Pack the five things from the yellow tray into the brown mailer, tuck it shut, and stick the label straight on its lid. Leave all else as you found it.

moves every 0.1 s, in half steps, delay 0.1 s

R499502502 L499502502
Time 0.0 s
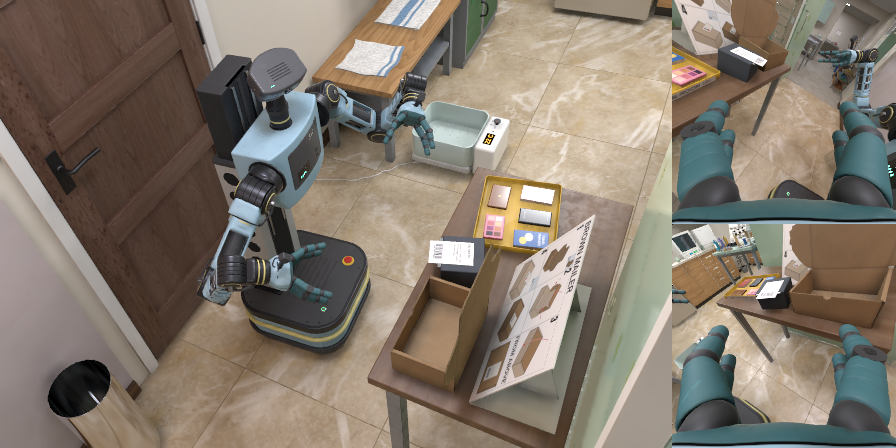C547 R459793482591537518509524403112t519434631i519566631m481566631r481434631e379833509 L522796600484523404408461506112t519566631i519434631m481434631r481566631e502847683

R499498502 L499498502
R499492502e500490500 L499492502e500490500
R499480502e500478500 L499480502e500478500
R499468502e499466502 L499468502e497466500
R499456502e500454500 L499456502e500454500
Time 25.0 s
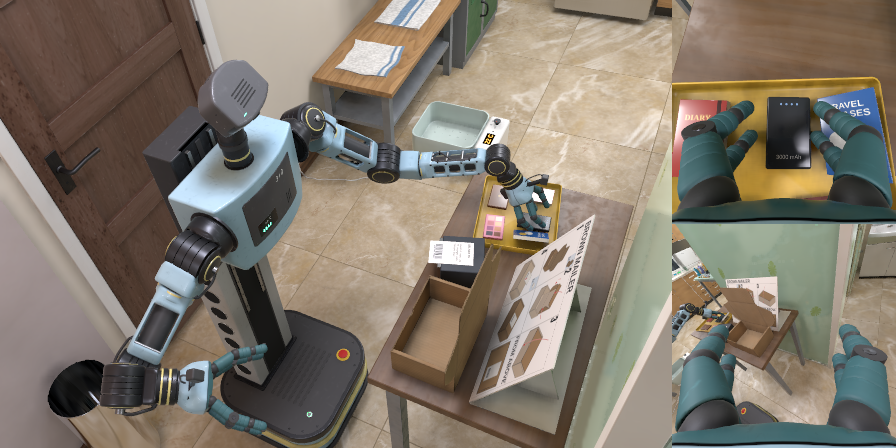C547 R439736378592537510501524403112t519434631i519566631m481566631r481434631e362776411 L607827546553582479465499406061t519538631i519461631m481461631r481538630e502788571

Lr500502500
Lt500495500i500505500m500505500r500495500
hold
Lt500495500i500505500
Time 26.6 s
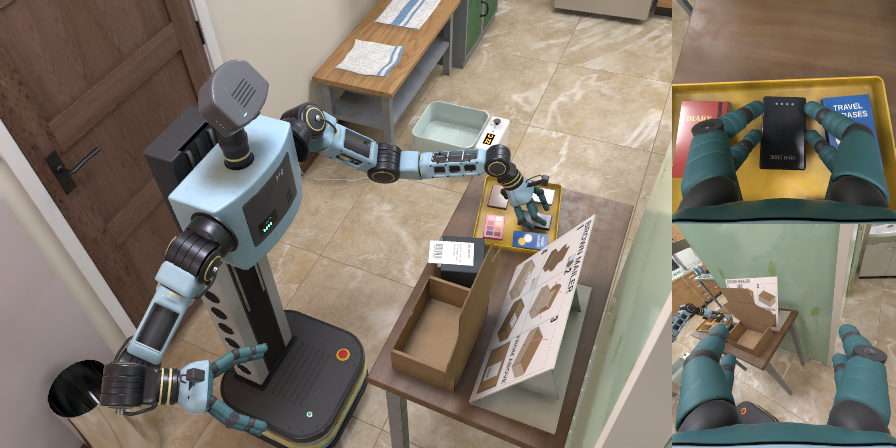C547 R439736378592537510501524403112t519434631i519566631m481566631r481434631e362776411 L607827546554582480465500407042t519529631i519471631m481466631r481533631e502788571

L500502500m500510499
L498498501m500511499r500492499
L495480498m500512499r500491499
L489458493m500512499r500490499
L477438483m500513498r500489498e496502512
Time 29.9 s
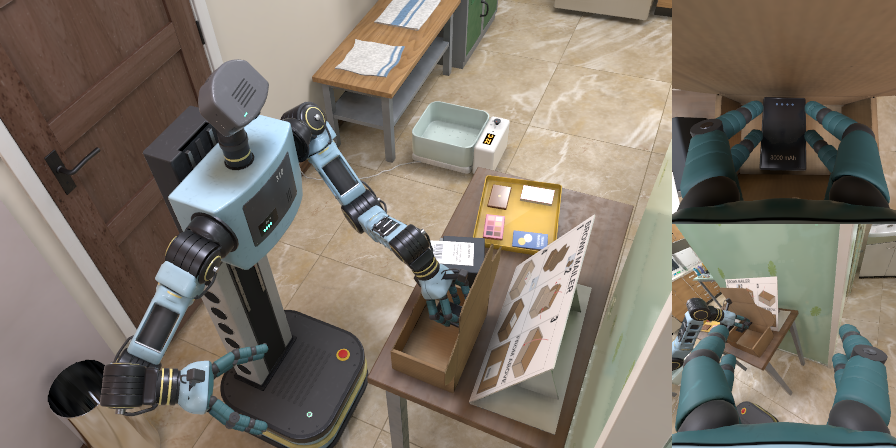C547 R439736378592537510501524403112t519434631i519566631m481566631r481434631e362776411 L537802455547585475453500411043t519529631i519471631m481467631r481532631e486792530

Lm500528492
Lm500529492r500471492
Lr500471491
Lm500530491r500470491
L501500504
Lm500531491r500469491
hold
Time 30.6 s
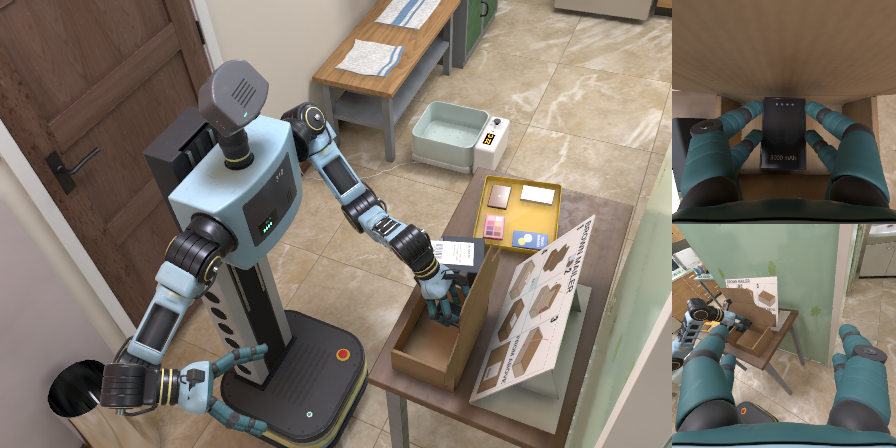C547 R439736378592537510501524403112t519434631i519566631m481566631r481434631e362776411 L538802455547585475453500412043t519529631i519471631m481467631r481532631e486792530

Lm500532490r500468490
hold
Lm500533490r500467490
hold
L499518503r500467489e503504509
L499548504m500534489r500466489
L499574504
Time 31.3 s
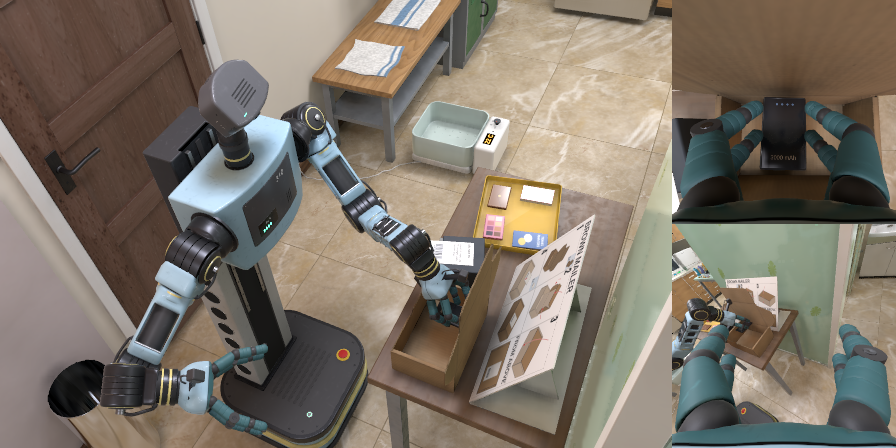C547 R439736378592537510501524403112t519434631i519566631m481566631r481434631e362776411 L538805455547585475453500412043t519529631i519471631m481468631r481532631e486793532

L499588504m500535488r500465488
L499588504
L501582504m500536488r500464488
L501572504r500464487
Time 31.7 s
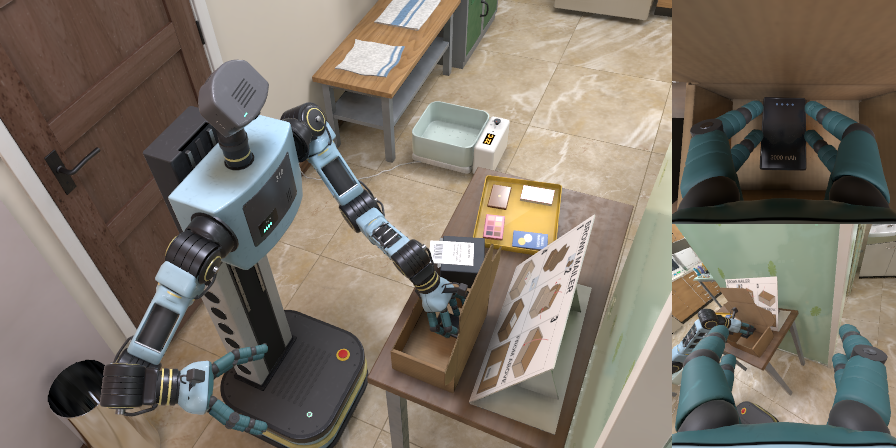C547 R439736378592537510501524403112t519434631i519566631m481566631r481434631e362776411 L538817455547585476453501412043t519529631i519471631m481468631r481532631e484796534

L499560503
L499542503m500537487r500463487
L499524503
Lr500462486
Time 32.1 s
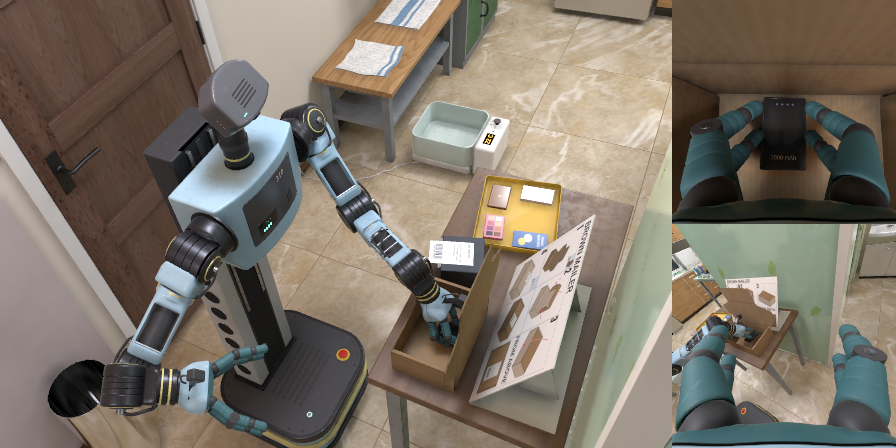C547 R439736378592537510501524403112t519434631i519566631m481566631r481434631e362776411 L538826455547585475453500412043t519529631i519471631m481468631r481532631e481798536

Lm500538486
hold
Lm500539486r500461485
Lt500509500i500491500m500518496r500482496
Lt500515500m500490500r500510500
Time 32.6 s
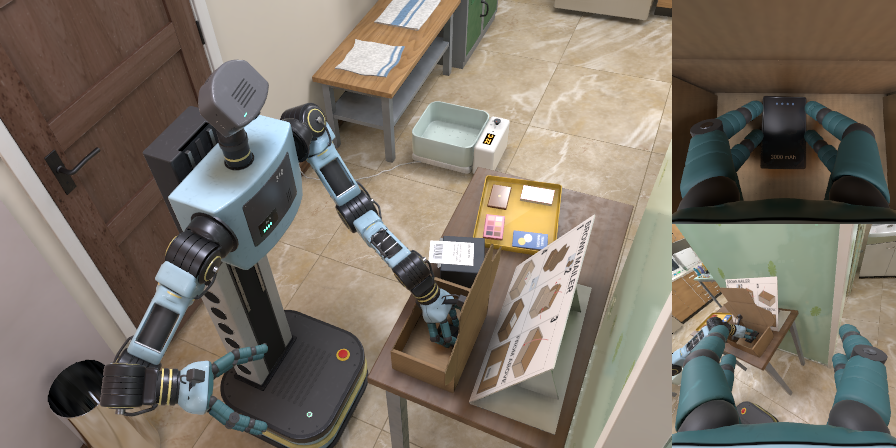C547 R439736378592537510501524403112t519434631i519566631m481566631r481434631e362776411 L538827455547585475453500412043t519530631i519470631m481468631r481532631e481798537

Li500490500
Li500491500m500490500r500510500
Li500493500m500490500r500510500
Lm500495500r500505500
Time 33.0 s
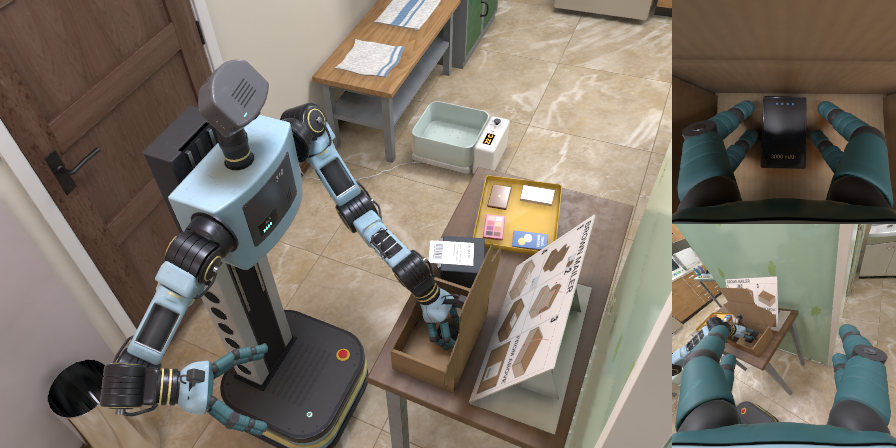C547 R439736378592537510501524403112t519434631i519566631m481566631r481434631e362776411 L538827455547585475453500412067t519543631i519460631m481460631r481540631e481798537

Lr500502500
Lm500500499
hold
Lm500501500
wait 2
L497478503t500512500i500488500m500488500r500511500
L495454504t500517500i500483500m500483500r500516500e512492498
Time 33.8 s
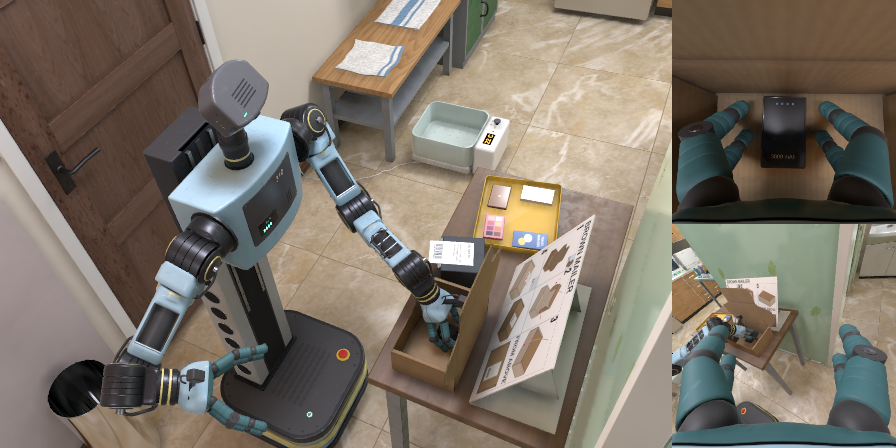C547 R439736378592537510501524403112t519434631i519566631m481566631r481434631e362776411 L538827455547585475453500412073t519544631i519456631m481456631r481545632e481798537

L494426506
L495410510
L498400524500498500500
L503398539
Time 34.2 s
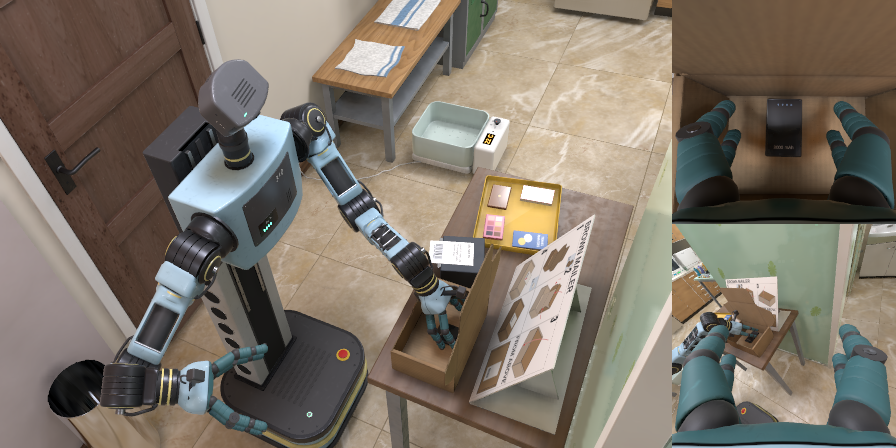C547 R439736378592537510501524403112t519434631i519566631m481566631r481434631e362776411 L537815456547585475453500412105t519561631i519440631m481440631r481560632e484796535

L512406564499496498500
L521420586499496498500e526500531
L531440608499494498500e526506550
L537456620e522512564
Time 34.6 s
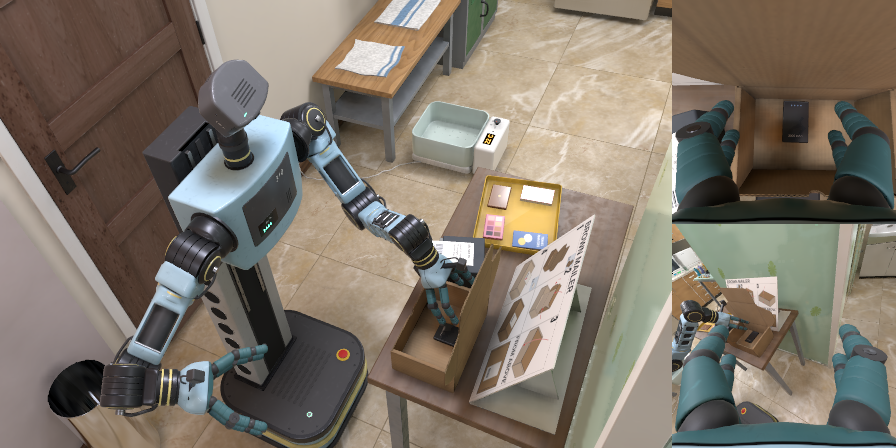C547 R439736378592537511501524403112t519434631i519566631m481566631r481434631e362776411 L539801464548584475454500411105t519561631i519439631m481439631r481561632e486796537

L541470630501494497500e517514573
L542480634501494497500e512514576
L545488637e507514580
L547494636502494499500e503512582
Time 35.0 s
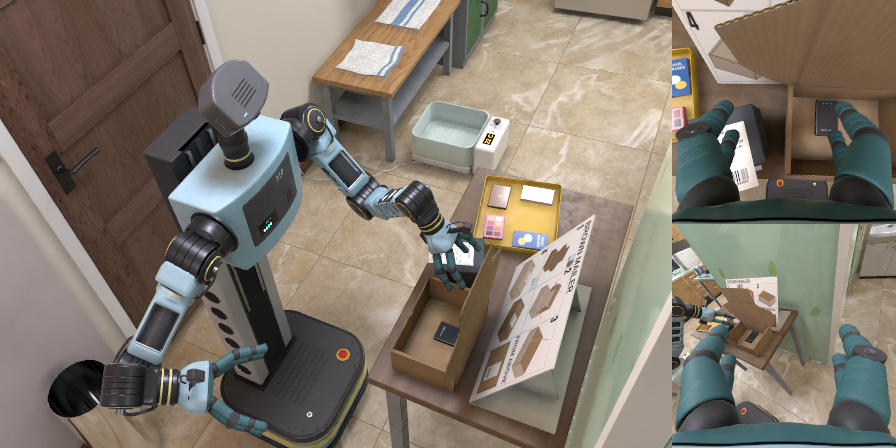C547 R439736378592537511501524403112t519434631i519566631m481566631r481434631e362776411 L545794484549584476456500410105t519561631i519439631m481439631r481561632e489798549

L547498636502494499500
L549502635501494497500
L549506635
L551510635499496498500
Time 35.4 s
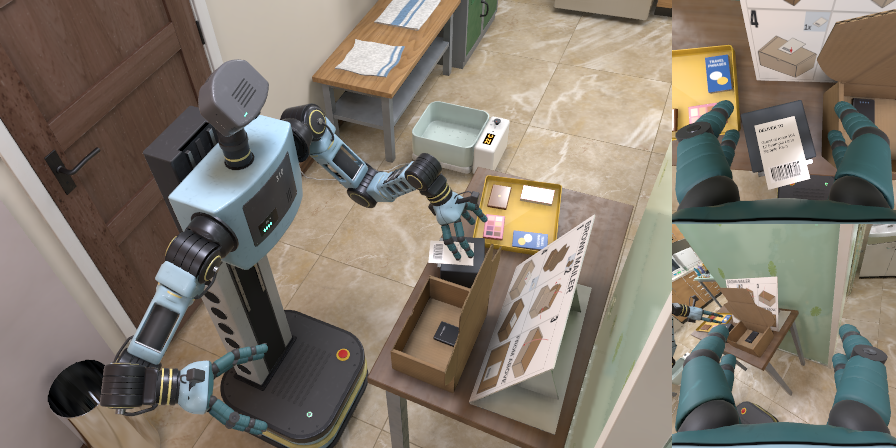C547 R439736378592537511501524403112t519434631i519566631m481566631r481434631e362776411 L553793506550583477459500409105t519561631i519439631m481439631r481561632e489800562

L551514635499496498500
L552518632499494498500e484498571
L552522632
L553524630
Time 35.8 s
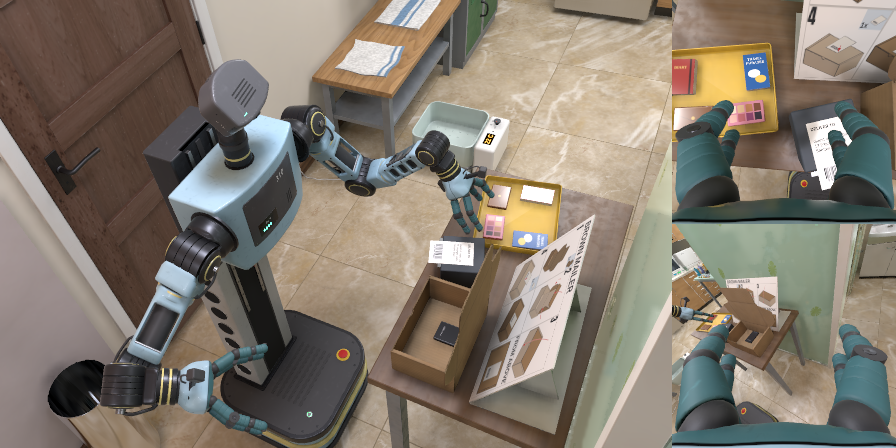C547 R439736378592537511501524403112t519434631i519566631m481566631r481434631e362776411 L561795528551583477460499408105t519561631i519439631m481439631r481561632e486801574

L557530626502496499500
L558534624
L561542621501496497500
L561550616501496497500
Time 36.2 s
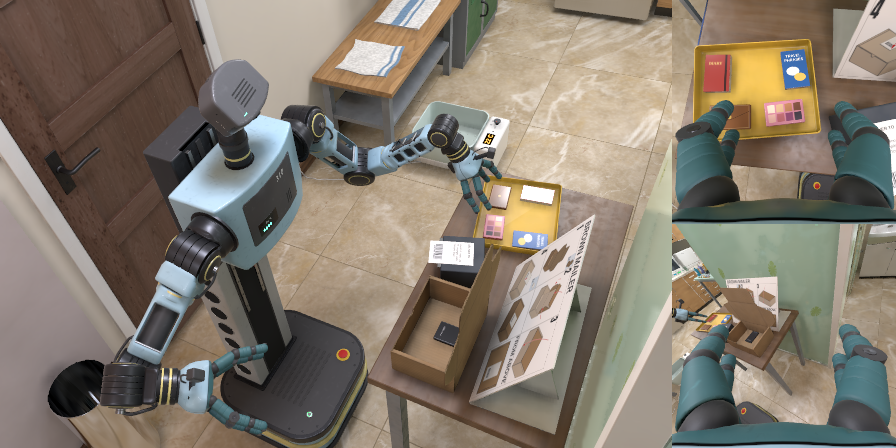C547 R439736378592537510501524403112t519434631i519566631m481566631r481434631e362776411 L571800549552583478462499408105t519561631i519439631m481439631r481561632e484799583

L564560611501496497500
L563562601
L546546571
L524526538
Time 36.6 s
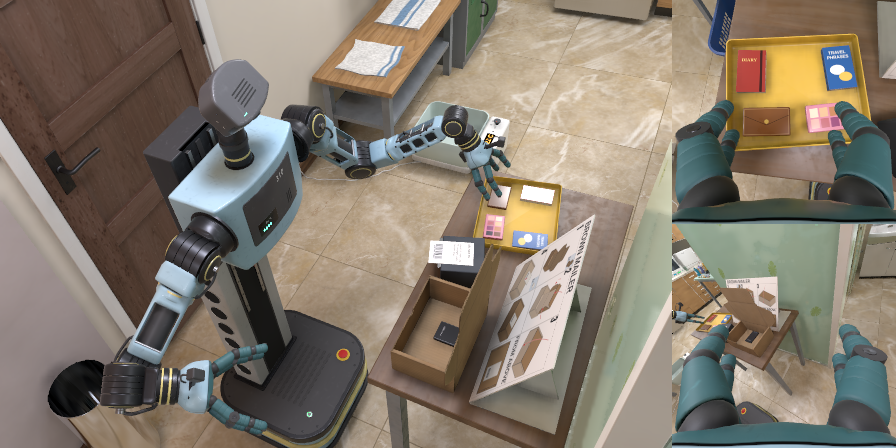C547 R439736378592537510501524403112t519434631i519566631m481566631r481434631e362776411 L583809569553582478463499407105t519561631i519439631m481439631r481561632e485797588

hold
hold
hold
hold
